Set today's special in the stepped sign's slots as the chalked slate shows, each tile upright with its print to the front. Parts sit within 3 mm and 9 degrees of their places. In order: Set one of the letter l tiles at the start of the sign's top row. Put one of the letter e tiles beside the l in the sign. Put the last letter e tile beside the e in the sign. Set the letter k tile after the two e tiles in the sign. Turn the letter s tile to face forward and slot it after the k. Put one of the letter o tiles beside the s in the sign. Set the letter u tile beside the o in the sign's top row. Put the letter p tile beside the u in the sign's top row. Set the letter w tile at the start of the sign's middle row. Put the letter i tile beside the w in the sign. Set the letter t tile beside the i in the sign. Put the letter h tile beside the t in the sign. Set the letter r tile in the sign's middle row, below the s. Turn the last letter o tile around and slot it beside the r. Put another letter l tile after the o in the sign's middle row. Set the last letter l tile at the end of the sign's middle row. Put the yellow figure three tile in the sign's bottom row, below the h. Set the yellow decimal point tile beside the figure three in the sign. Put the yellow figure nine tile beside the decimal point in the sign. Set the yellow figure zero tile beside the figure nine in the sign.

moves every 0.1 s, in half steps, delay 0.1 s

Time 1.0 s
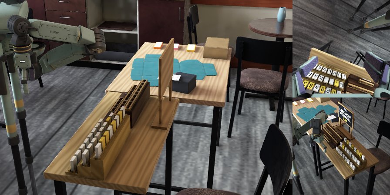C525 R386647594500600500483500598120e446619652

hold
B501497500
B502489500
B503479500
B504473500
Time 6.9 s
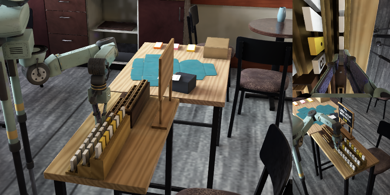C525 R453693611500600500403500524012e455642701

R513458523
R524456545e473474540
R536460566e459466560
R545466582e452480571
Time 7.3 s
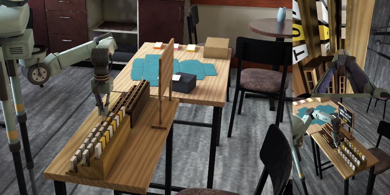C525 R457684618500600500403500524012e452638706

R548470590e452492568
R551474590e444478564
R552476592e443476557
R551476593
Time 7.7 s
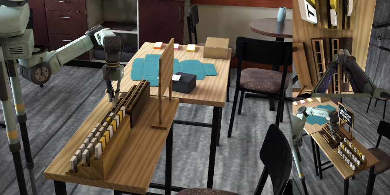C525 R468678638500600500403500524012e441634721

R551476593
R551476593e451476535
R550476591e455470527
R552476594
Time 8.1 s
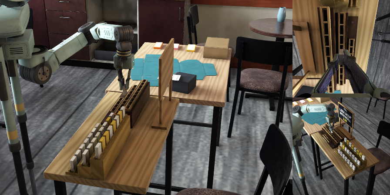C525 R479672659500600500403500524012e430632730

R552478592
R551478590
R550478591
R549486587e484486506
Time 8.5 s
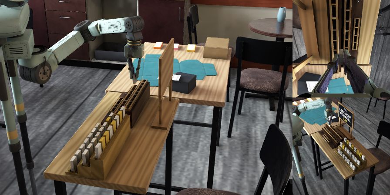C525 R490667679499600499403499524012e424631735

R546492581e483474501
R535504562e493490501
R525518546e497508505
R516526526
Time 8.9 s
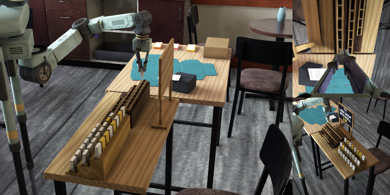C525 R499666695499600500403499524012e422628735

R506526508
R502520499
R499514498
R499508498
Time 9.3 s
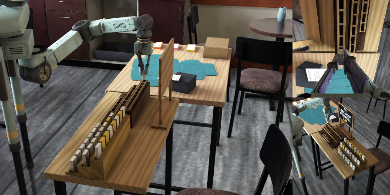C525 R500671697500600500403500524012e422631736

R500506500
hold
hold
hold
R500502497
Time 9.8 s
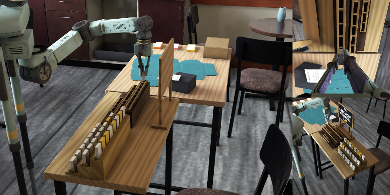C525 R500673697500600500403500524012e422631737

R502504496
R500508497
R500508500
R500510500
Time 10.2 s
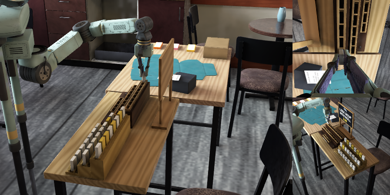C525 R500674697500600500403500524012e422632737

R500512500
R500512500
R500512500
hold
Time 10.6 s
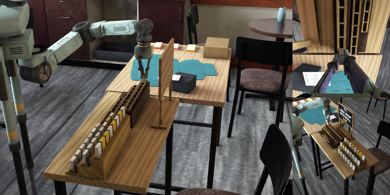C525 R500676697500600500403500524012e422633737

hold
hold
R500500500500500500507
hold
hold
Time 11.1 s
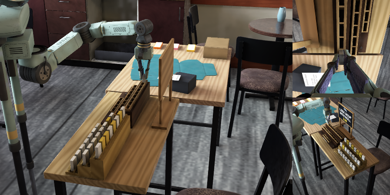C525 R500677697500600500403500524012e422634737

hold
hold
hold
R500488500
R499476498
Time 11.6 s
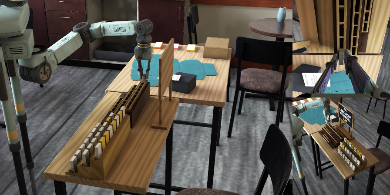C525 R500677697500600500403500524019e422634737

R494464489
R489456478
R479462450
R467476426
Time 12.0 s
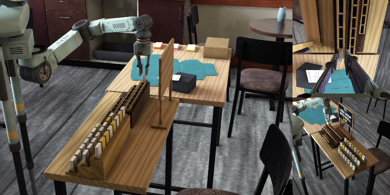C525 R499671695500600500403500524019e422630736

R459490407
R457500401
R456506399
R457510401
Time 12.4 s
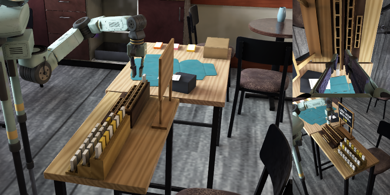C525 R491667675500600501403500524019e424626733

R454512398
R457510401
R454510398
R456510396
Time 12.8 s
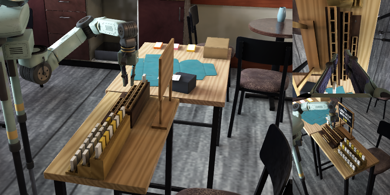C525 R481669654500600501403500524019e430623726

R454510398e550510451
R457510401e553514445
R457512401e546500439
R456510399e548506429
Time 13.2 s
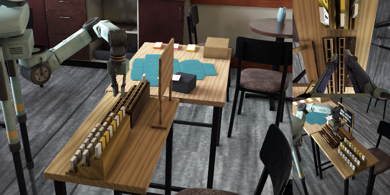C525 R472671631500600501403500524019e440623715

R457510401e551518424
R457510398e546510418
R457510401
R455510402
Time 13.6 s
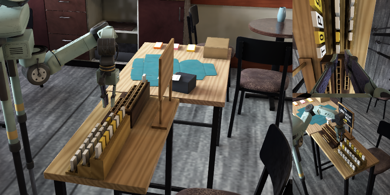C525 R462673609500600501403500524019e451624697

R456510399e533518405
R456510399e531526399
R456512399e518512399
R456514399
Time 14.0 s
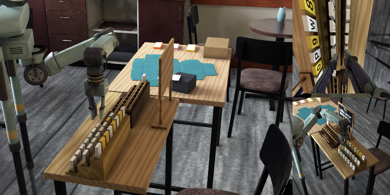C525 R452676587500600501403500524019e457626676

R459518407
R463522414
R471528433
R480532454
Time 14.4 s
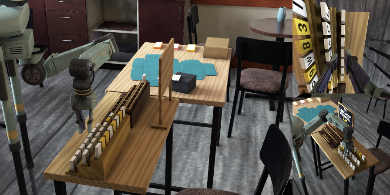C525 R443680566500600501403500524019e458626654

R490532475
R499528493
R501520502
R500512500
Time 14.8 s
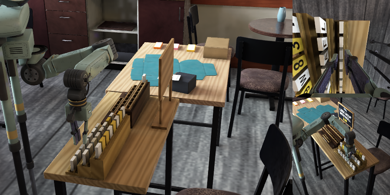C525 R440686560500600501403500524019e458629648

R500506500
hold
hold
hold
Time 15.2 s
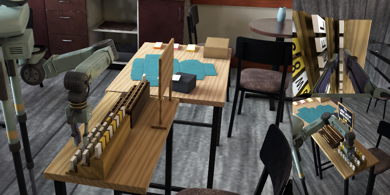C525 R440688560500600500403500524019e458630648

R500508500
R500518500
R500526500
R500528500
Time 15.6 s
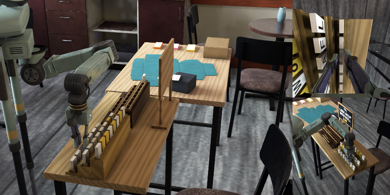C525 R440691560500600500403500524019e458630648

R500520500
R500510500
R500504500
R500502500
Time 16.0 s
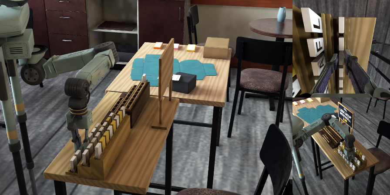C525 R440694560500600500403500524019e459632648

R500502500500500500491
hold
hold
hold
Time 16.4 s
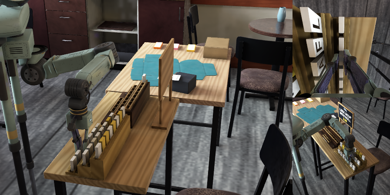C525 R440695560500600500403500524012e459633648

hold
hold
R500488500500500500497
R500476500
R500458500
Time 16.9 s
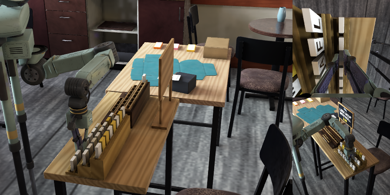C525 R440693560500600500403500524012e459632648

R501444502
R507432515
R515426534
R528436562
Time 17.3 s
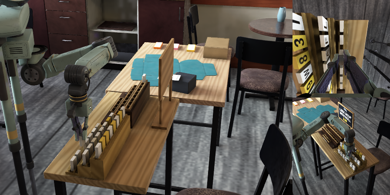C525 R442680562500600500403500524012e457627650

R538456583
R544474594
R545486598
R546492600
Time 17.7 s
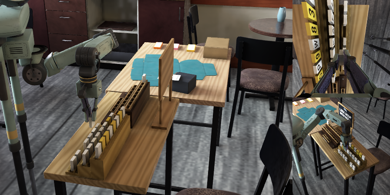C525 R450671580500600500403500524012e457623667

R546492600
R545492598
R543494599
R546494600
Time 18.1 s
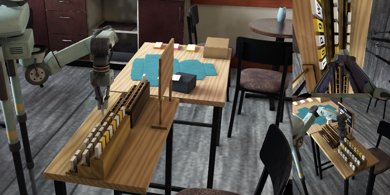C525 R460669602500600499403500524012e455625688

R547494601
R546494600
R545492598
R545492598e452494568
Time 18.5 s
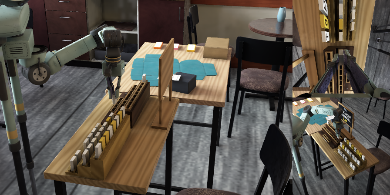C525 R469668624500600499403500524012e448629707

R546494600e449488563
R546492600
R545492598
R546494600e453488544
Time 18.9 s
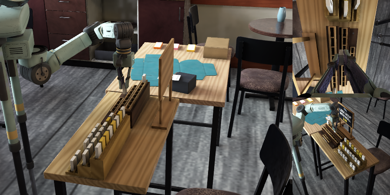C525 R479666646500600500403500524012e438629721

R546494602e452484539
R545492598e464498532
R545496595
R542500592
